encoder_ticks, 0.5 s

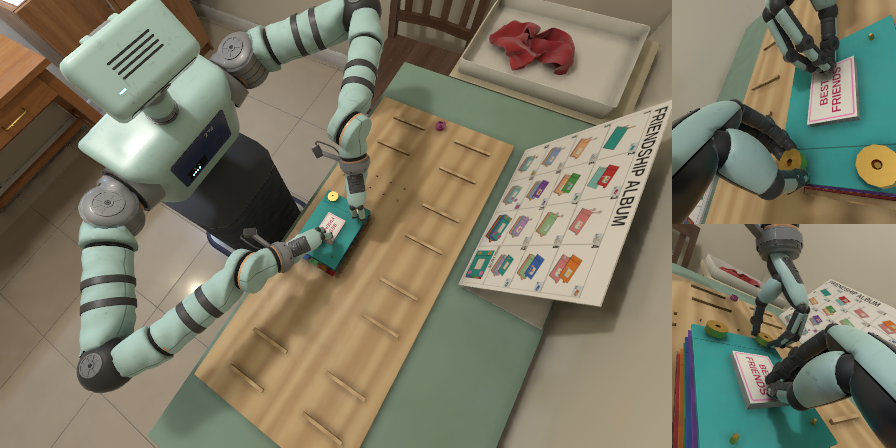R joints 87 70 -66 123 77 -30 47, 510 -24 866, 0 48 -88, 62 69 38, 0, tips 12 36 104, 19 42 105, 3 41 105. L joints 110 68 -83 115 99 -57 42, 544 77 861, -1 1 -100, -64 77 1, 19, tips 13 -23 104, 18 -54 105, 4 -55 105. Torso joints 102. Base. Camera 739 -164 1551, -29 24 -93, 84 53 -13
3039,2840,1294,3453,2928,1701,2588,0,12,36,104,19,42,105,3,41,105,3303,2820,1105,3356,3175,1404,2530,19,13,-23,104,18,-54,105,4,-55,105,102,0,0,2048

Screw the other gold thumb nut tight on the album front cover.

3038,2838,1292,3451,2929,1701,2587,0,12,38,103,18,39,104,3,40,105,3192,2700,1261,3071,3731,1093,1671,4,13,-34,101,17,-47,103,4,-51,104,102,0,0,2048
